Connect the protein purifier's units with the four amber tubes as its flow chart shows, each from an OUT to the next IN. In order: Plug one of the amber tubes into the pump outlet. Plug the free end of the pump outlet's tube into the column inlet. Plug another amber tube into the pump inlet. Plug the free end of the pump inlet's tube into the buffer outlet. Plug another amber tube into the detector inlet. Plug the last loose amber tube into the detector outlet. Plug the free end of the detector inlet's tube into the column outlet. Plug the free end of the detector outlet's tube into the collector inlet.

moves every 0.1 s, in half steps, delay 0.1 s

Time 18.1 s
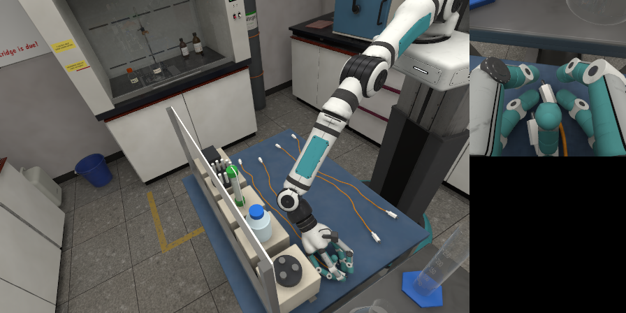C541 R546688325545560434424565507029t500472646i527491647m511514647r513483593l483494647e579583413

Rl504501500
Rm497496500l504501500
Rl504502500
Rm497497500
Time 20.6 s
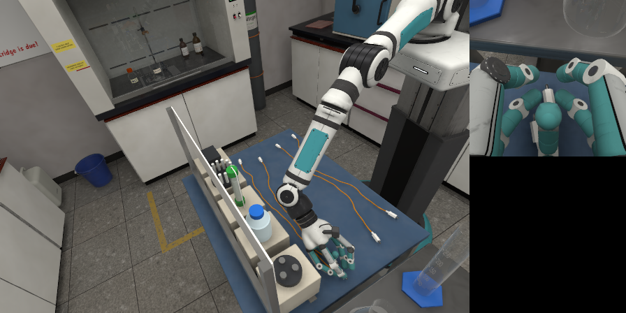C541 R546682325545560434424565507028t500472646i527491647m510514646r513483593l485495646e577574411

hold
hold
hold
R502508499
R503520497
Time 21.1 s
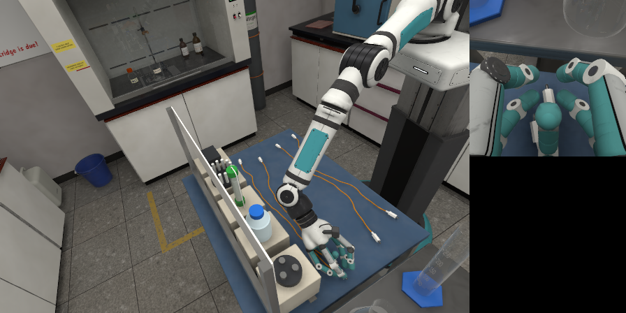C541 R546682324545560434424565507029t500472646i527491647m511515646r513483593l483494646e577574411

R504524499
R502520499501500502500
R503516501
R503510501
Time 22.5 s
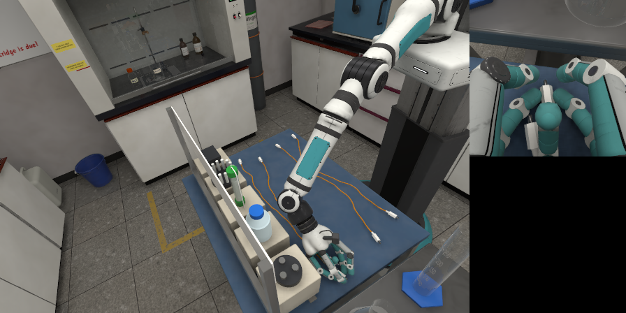C541 R546689324545560434424564507026t500472646i527491647m508511647r513483593l486495647e579584413

Rl502507499
hold
Rm494499499
Rm494498499l501505499
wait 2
R510502492m496499499l502506499
R516502480
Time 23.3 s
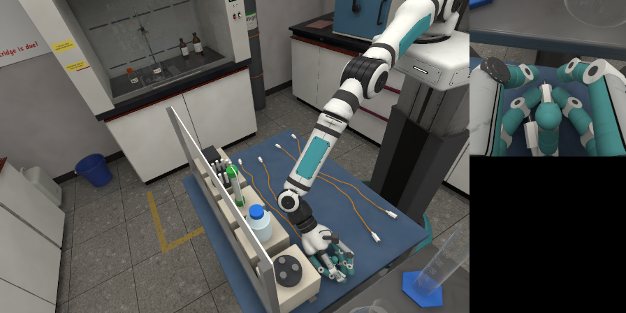C541 R546688323545560434424564507025t500472646i527491647m507510649r513483593l486495648e579584413

R518500477l502505499
R517500482
R511500490
hold
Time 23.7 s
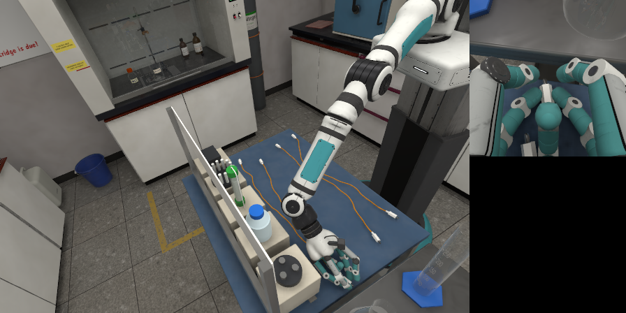C541 R548688319545560434424564507025t500472646i527491647m507510649r513483593l486495649e581586411

hold
Rm500499500l496499500
Rm500499500l496500500
Rm499500500l496500500
Rl495502500
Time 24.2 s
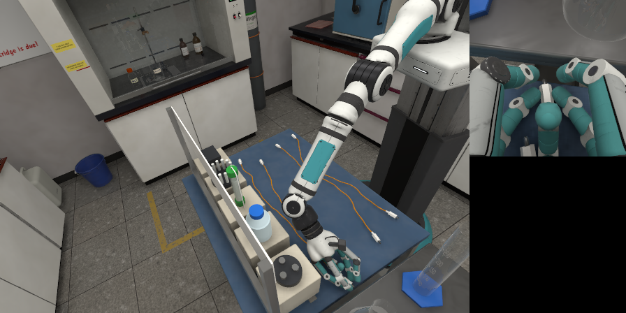C541 R548688319545560434424564507025t500472646i527491647m508509649r513483593l485494648e582586411

Rm498502500l495503500
Rm497502499l495504500
Rm497503499l496504499
Rm497503499l497505499
Rm497503500l498505500
Rm497502501l500505501
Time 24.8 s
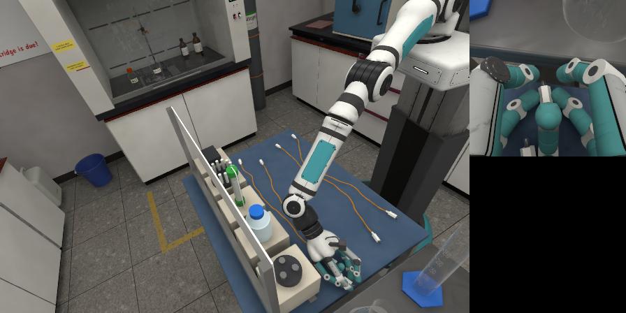C541 R549688318545560434424564507025t500472646i527491647m507510648r513483593l483495646e582586411

Rm496499500l503504500
R503500503m496498500
R503500503m501500500l501499500
R499500509500502500500m502500500l502498500
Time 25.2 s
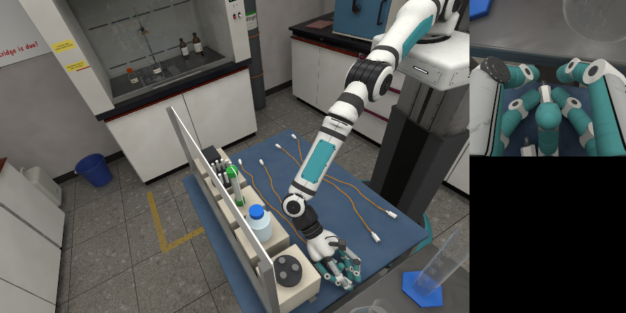C541 R549688319545560434424564507025t500472646i527491647m507510649r513483593l484496647e581586411

R494498515m502501500l502498499
R491498518500504500500m501502500
R491498518500504500500m499503500l501501499
R494498515500504500500m497503500l499502500
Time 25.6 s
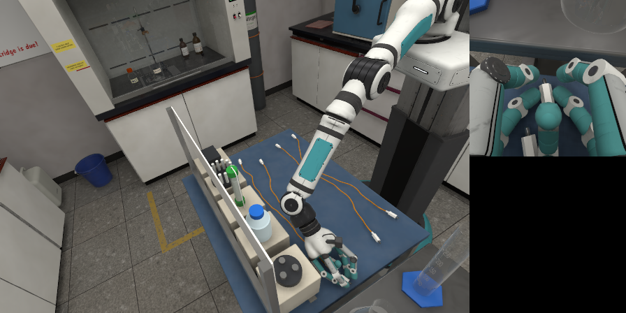C541 R547689321543560433424564509026t500472646i527491647m509510649r513483593l486493646e580584411

R497500511m495503500
R498500507m493502500
Rm492501499l498502501
Rm492501499
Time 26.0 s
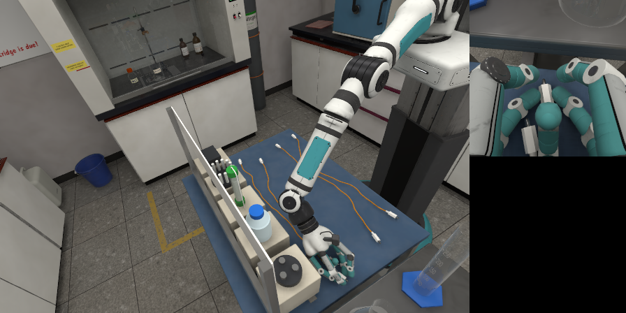C541 R546689322542560432424564510025t500472646i527491647m508509648r513483593l485494647e579583412

Rm492502500l498504501
Rm494503500l499505500
R505500503m495504501l499506500
R509502497m496506500l500507499
R511500490m498507500l501507498
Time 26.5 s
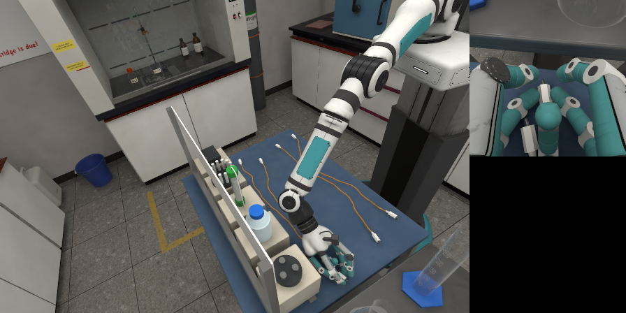C541 R545688322542560432424564510024t500472646i527491647m506509649r513483593l484494647e579583412

R514502485
R514502485m500506500l502505497
Rm501504501l503502498
Rm501503502l503500499
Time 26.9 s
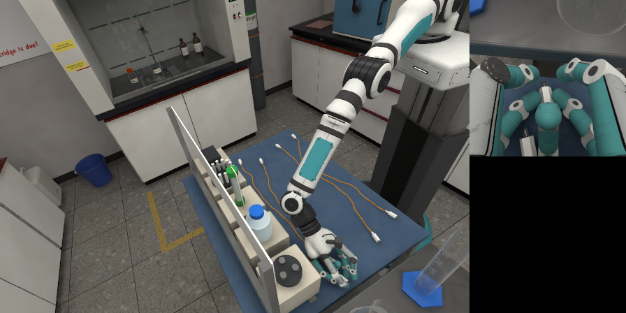C541 R547688320542560432424564510026t500472646i527491647m507512648r513483593l484498646e580584411

Rm499497500l503497500
Rm498496500l503495501
Rl502494501
Rm501503500l496496500
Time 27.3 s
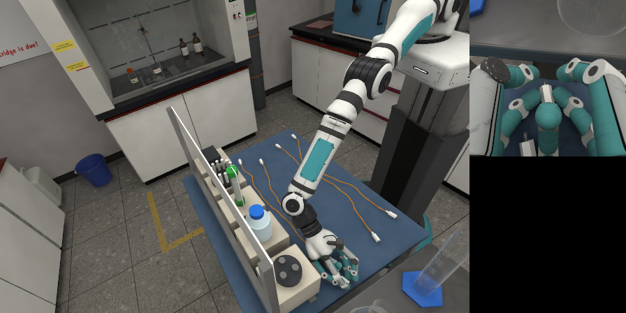C541 R547689319542560432424564510025t500472646i527491647m508509649r513483593l486494646e581584411

Rl495500500
Rm501505501l494503500
Rm500505500l497503499
Rm500506500l499503499
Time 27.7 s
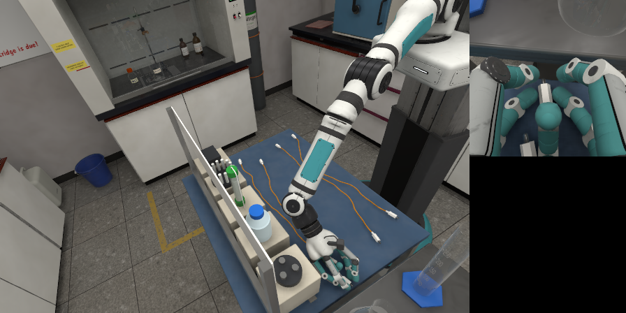C541 R548689319543560432424564510026t500472646i527491647m509510648r513483593l482492647e581584411

Rl499504499
Rm502507502l498504500
Rm503508504l498504501
Rm502507503
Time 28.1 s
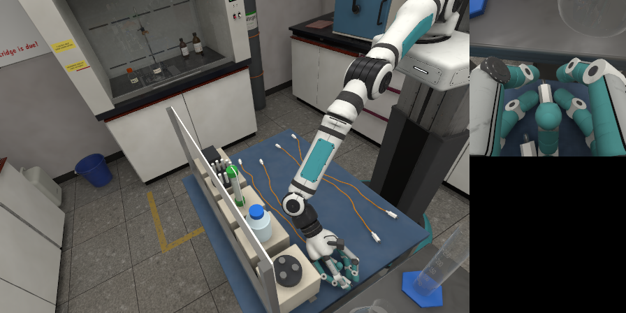C541 R547688319543560432424565510027t500472646i527491647m509512647r513483593l482495645e581584411

Rm502505503
Rm501504502l497502502
hold
R503500501
R501500504m500500501l499499500
R497500511l499498499
R494498519l498497500
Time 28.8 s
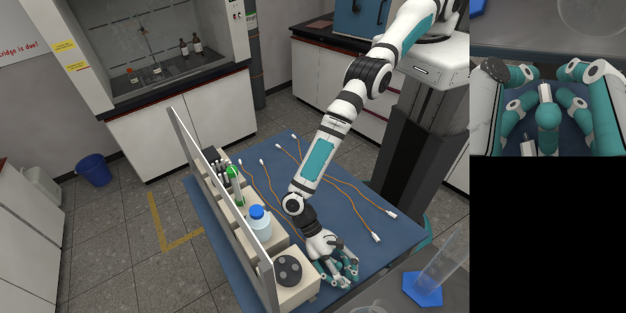C541 R547688320543560432424565510028t500472646i527491647m512513649r513483593l482494646e581584411

R492498520500498500500m498502501l497498500
R492500515m497504500l499500500
Rm497506500l500501500
R502500506m497507500l502503500
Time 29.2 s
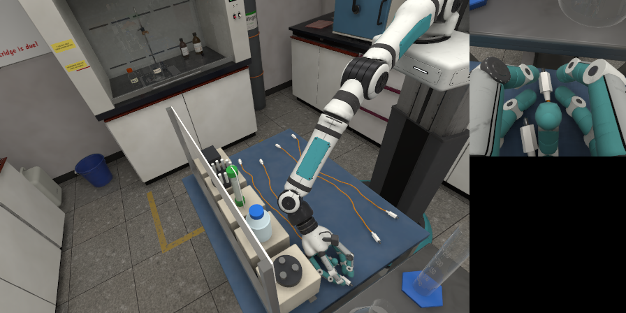C541 R545689323543560433424565509027t500472646i527491647m511511649r513483593l481492646e580584412

Rm498508501l502505500
Rm498509502l502507500
Rm493500500l503505500
Rm492500500l503504500
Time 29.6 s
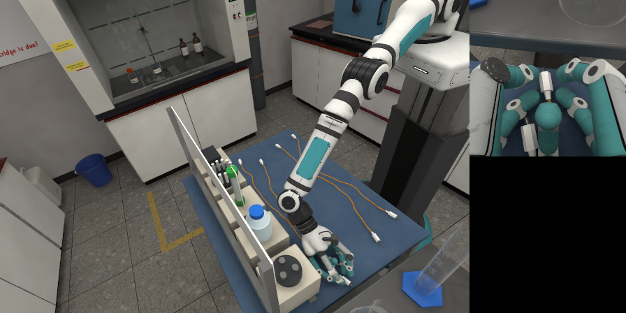C541 R545689323543560433424565509028t500472646i527491647m511513648r513483593l484495646e579585412

Rl503503500
Rl503502500
Rl504502500
Rm497504500l504501500
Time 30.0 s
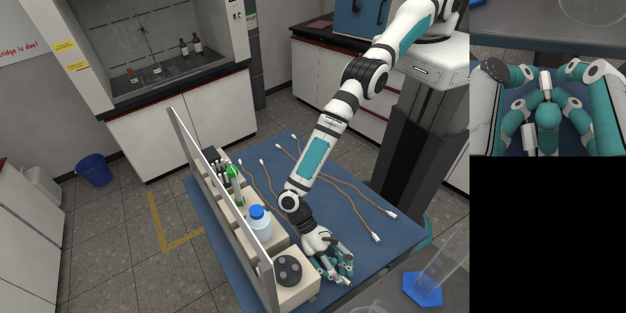C541 R545689323543560433424565509024t500472646i527491647m507509647r513483593l488497646e579585413

Rl504500500
hold
Rl504500499
Rl504500499
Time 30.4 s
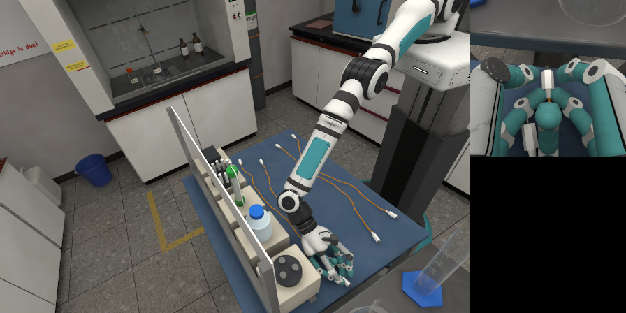C541 R545689323543560433424565509025t500472646i527491647m507509647r513483593l491497646e579585413

hold
Rl504501499
hold
Rl504503498
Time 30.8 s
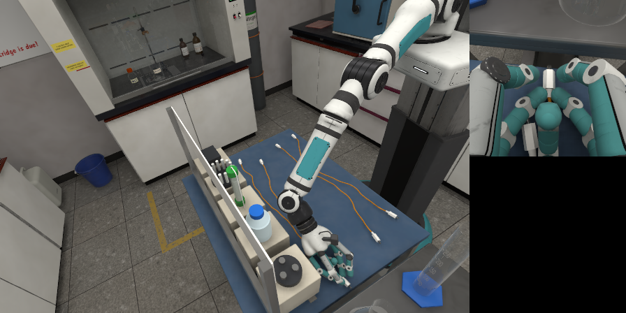C541 R545689323543560433424565509025t500472646i527491647m507509647r513483593l493497646e579585413

R503496503l505503497
R503486503l506504496
R505476503l506504496
R506468504m496501499
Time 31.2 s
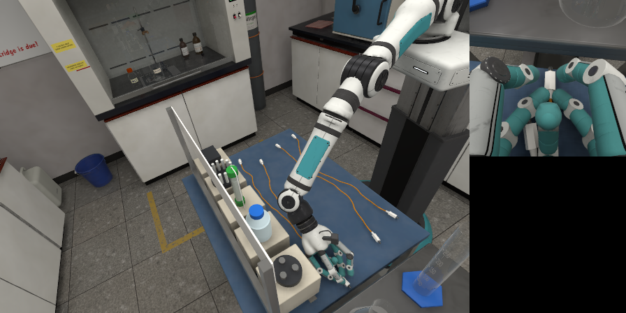C541 R545687323543560433424565509027t500472646i527491647m506513648r513483593l496499645e579583412

R506470504m496499499l502502498
R503480503m495499499l499500499
Rm495499499l497499500
Rm495499499l496497501
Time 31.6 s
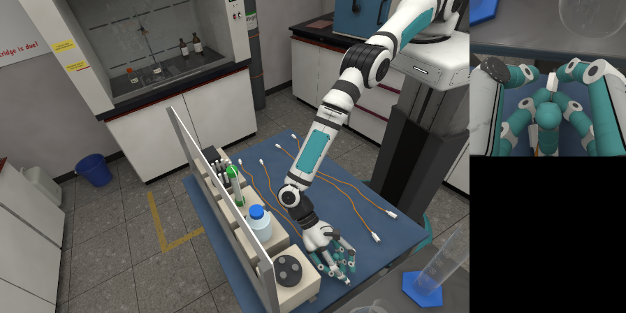C541 R546683323543560433424565509027t500472646i527491647m503515649r513483593l495499644e577575411

Rl497498502
Rl500499502
Rm499500500l501500501
Rm507498501l496499501
Rl496499501
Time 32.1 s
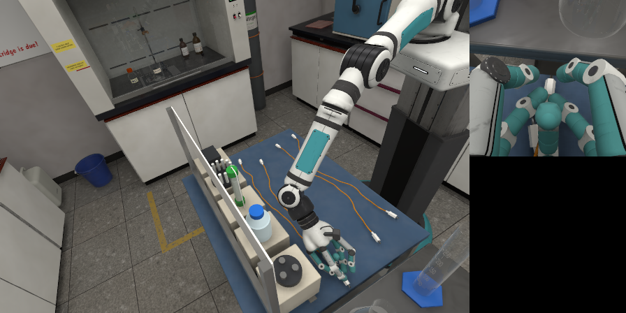C541 R546683323543560433424565509027t500472646i527491647m499514648r513483593l493498646e577575411

Rm507498500
Rm504499499l498499500
Rm502499499
Rm500498499
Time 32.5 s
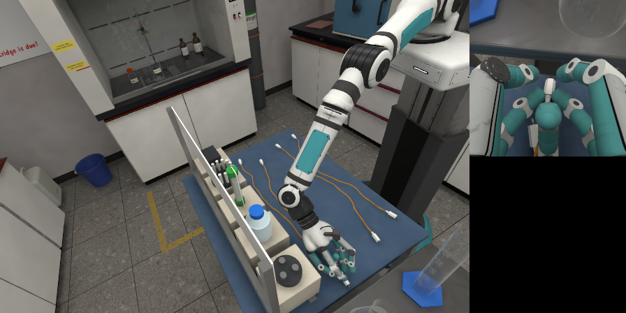C541 R546683323543560433424565509026t500472646i527491647m507511648r513483593l489496647e577575411

hold
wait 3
R503510503501510502500
R504524505501520502500
R504522505498520501500
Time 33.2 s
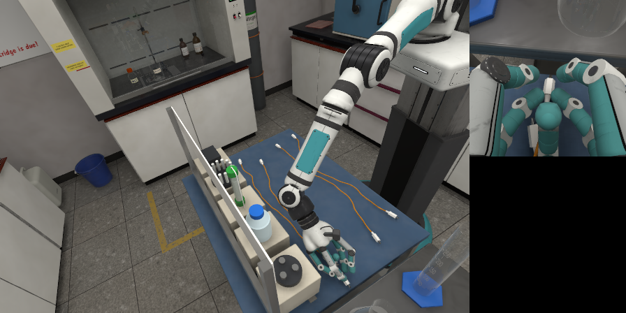C541 R546684323541561432424564511025t500472646i527491647m507510647r513483593l489496646e577574411

R504514505498514501500
R501506504500508500500
R503504503
hold
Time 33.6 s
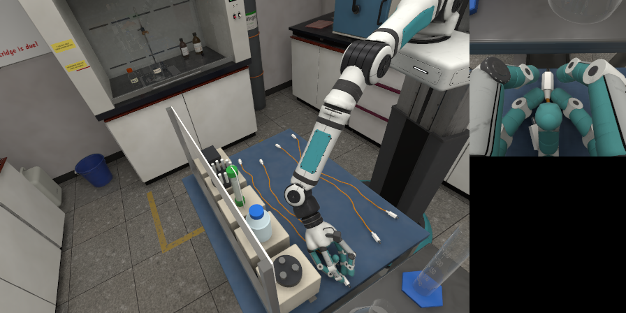C541 R546687323533560428426564520025t500472646i527491647m507510647r513483592l489496646e577572410

Rr498501502
Rr499500500
hold
hold
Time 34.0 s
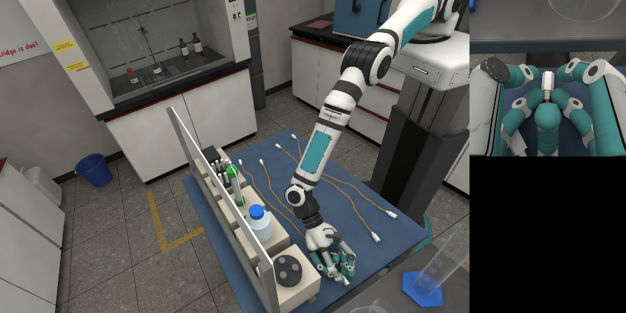C541 R546688323533560428426564520025t500472646i527491647m507510647r512483593l489496646e577572410

R503500503
R503502503
R503502503
Rm501500500
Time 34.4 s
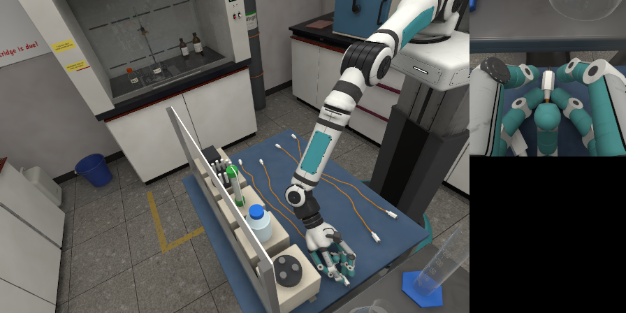C541 R546689324533560427426564520025t500472646i527491647m507510647r512483593l489496646e577573410

Rm501501500
Rm501502500
R503498501m498499500l503502500
Rm497499500
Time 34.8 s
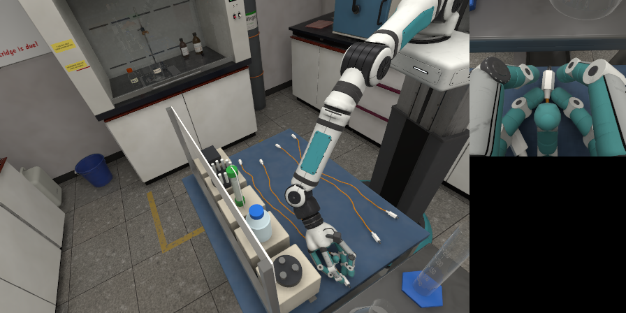C541 R546689324533560427426564520025t500472646i527491647m508509646r512483593l489496646e577573410

Rm496499500l502503500
Rm496499500l502504500
Rm495499500l503504499
Rm495499499l503505498
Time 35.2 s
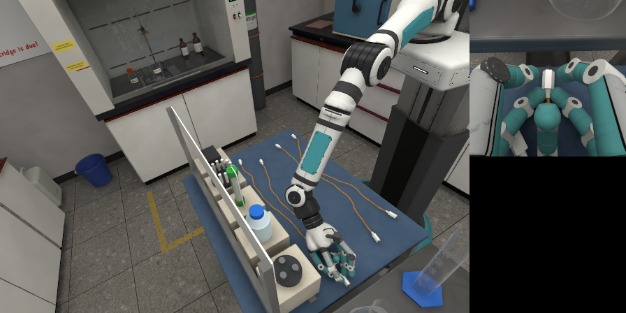C541 R546689323533560427426564520024t500472646i527491647m506508647r512483593l491496647e577573410

Rm494497497l506506496
Rm493496496
hold
hold
R503490503l505505497
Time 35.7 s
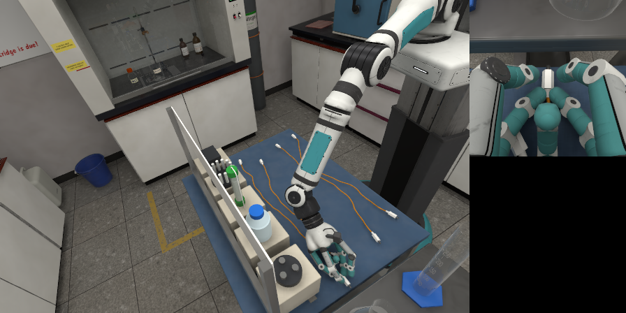C541 R546689323533560427426564520023t500472646i527491647m506508647r512483593l491497647e577573410

R506478504
R505468503
R505468503
R503480503
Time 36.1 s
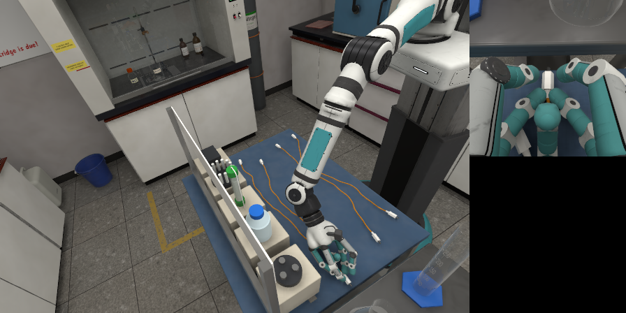C541 R547685324533560427426564520023t500472646i527491647m504509647r512483593l490498648e577568410

hold
R501496502
hold
R503494503
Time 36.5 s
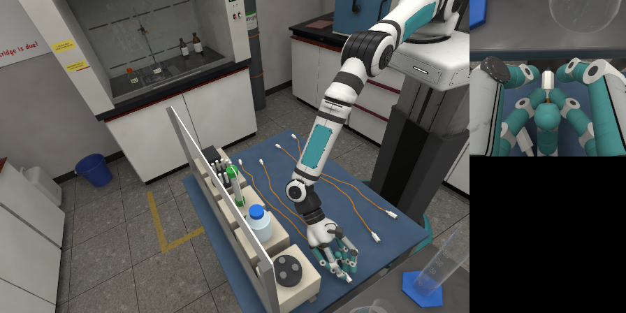C541 R547683324533560427426564520023t500472646i527491647m504509647r512483593l490498648e577566409

R514484510
R525472517500498500500
R539470527500494500500
R547476535500490500500
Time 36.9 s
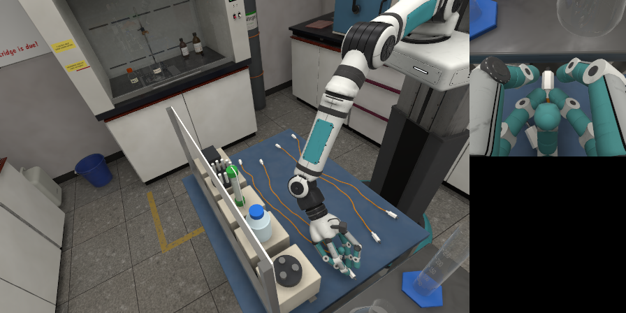C541 R550679326534560428426564519023t500472646i527491647m504509647r512483593l490498648e576560409

R551488540500486500500
R552500542500484500500
R547516541499484498500
R541526535499484498500
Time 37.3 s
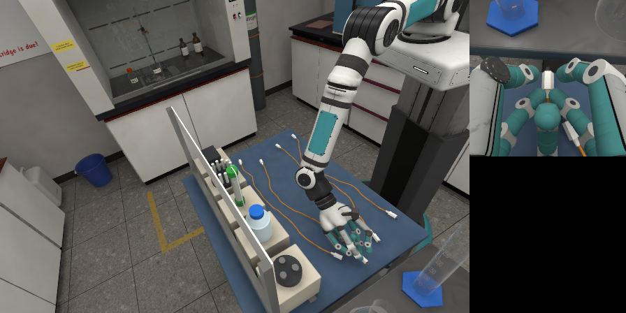C541 R561678334540561431424564511023t500472646i527491647m504509647r512483593l490498648e576552409

R530534526500486500500
R518536517500492500500
R509530509500496500500
R504520507500498500500
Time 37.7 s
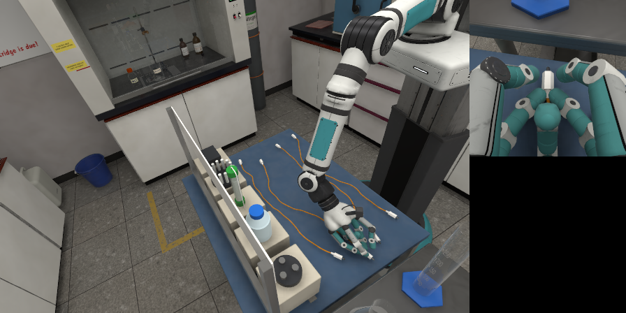C541 R567686339546560435424564505023t500472646i527491647m504509647r512483593l490498648e576557410

R503508503
hold
R501498502
hold
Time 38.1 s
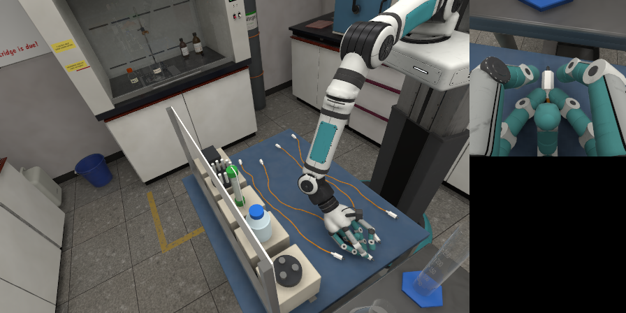C541 R567688339547560435424564505023t500472646i527491647m504509647r512483593l490498648e576560410

Rm502502500l497499500
Rm502503500
hold
Rl496500501
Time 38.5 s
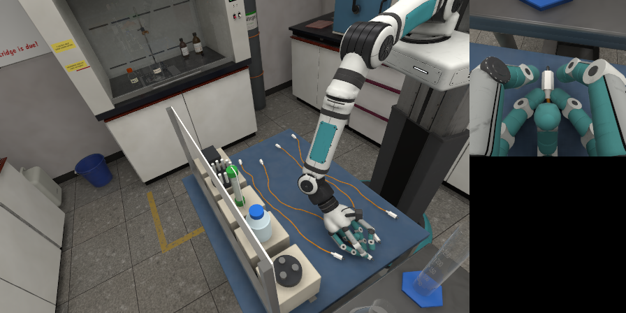C541 R567688340547560435424564505025t500472646i527491647m506510647r512483593l488497647e576561410

hold
Rm499500500l497501502
Rm499499500l499502501
Rl501503500
hold
Rl501503500
hold
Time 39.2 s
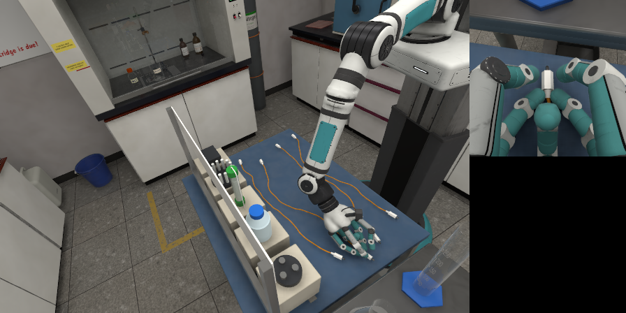C541 R567688340547560435424564505025t500472646i527491647m506510647r512483593l489498648e576560410

Rl499502500
Rl497502500
R501492502l496501500
R499468503
R490442501l498499500
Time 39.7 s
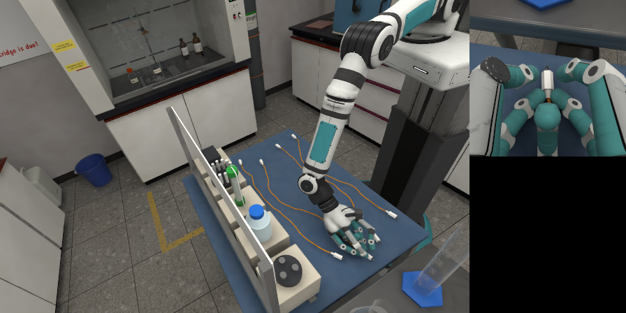C541 R567688340547560435424564505025t500472646i527491647m506510648r512483593l488499648e576560410

R465434501m501501500l500498500
R438444504m502502500l500497499
R417470503500502500500m503502500
R410496503
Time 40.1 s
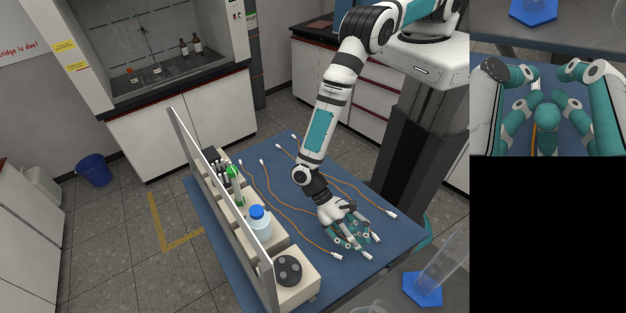C541 R559676340546560435423564505025t500472646i527491647m506511647r512483593l486497648e574552412

R419514504m501500499l500499500
R434522503
R458528501
R482530502
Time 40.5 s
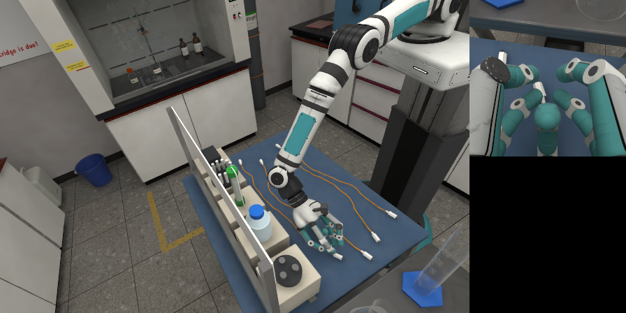C541 R541678340546560435424564506026t500472646i527491647m508511647r512483593l486496647e571565417

R494520502
hold
hold
hold
